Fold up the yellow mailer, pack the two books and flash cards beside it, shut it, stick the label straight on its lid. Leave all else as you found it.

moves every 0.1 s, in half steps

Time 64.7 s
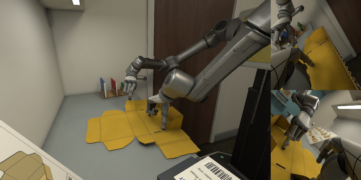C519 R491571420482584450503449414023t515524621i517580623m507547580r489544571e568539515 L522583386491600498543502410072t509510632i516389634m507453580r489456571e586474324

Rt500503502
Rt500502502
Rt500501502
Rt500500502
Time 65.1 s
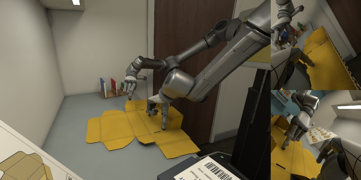C519 R491571420482584450503449414024t515524622i517580623m507547580r489544571e568539515 L522583386491600498543502410072t509510632i516389634m507453580r489456571e586474324

R501516497503500498500
R494528513510500496500t500500502
R489534516515500498500
R492534510518502498500
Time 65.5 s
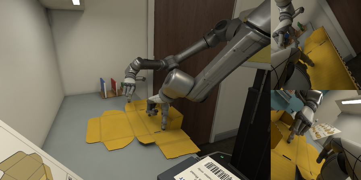C519 R489576422483589457503457410025t515522624i517580623m507547580r489544571e567538514 L522583386491600498543502410072t509510632i516389634m507453580r489456571e586473324

R498534504518504498500
R498534501519504500500
R498526501514502501500t500499499
R500512500507502500500e493492497
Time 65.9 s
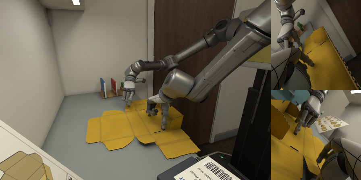C519 R489583423483593467501467406024t515523623i517580623m507547580r489544571e566537513 L522583386491600498543502410072t509510632i516389634m507453580r489456571e586473324

Rt500498499
Rt500498499
Rt500498499
hold
Rt500498500
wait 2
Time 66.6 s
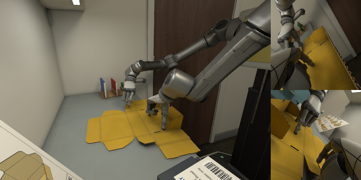C519 R489583424483593468500467405027t515521622i517580623m507547580r489544571e566536514 L522583386491600498543502410072t509510632i516389634m507453580r489456571e586473324

R503500489
R505500481502500499500t500500501
R508502474
R507500473503500501500
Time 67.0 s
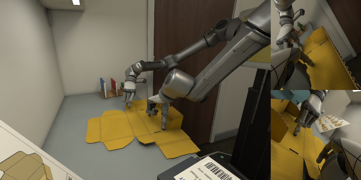C519 R490583420483593469500468405027t515520622i517580623m507547580r489544571e565536512 L522583386491600498543502410072t509510632i516389634m507453580r489456571e586473324

R508484471503500501500
R509462469t500501500i500499500
R510454463497504499500
R511460456496508500500t500505499i500495499m500500499r500500499
